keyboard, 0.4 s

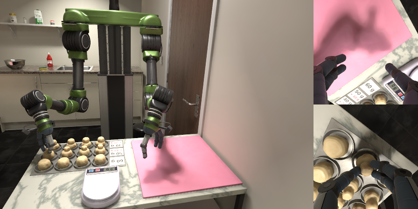R -491 510 806, 0 100 0, -80 0 60, 18, tips 0 -18 145, 12 17 146, -12 18 146. L -3 452 737, 0 100 0, -54 0 -84, 80, tips 0 49 145, 12 -48 146, -12 -48 147. Base. Camera 563, 1 32 95, 100 -4 0

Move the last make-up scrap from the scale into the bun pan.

R> d1 r1 z5 thumb 0 -6 1 index 0 6 1 middle 0 6 1
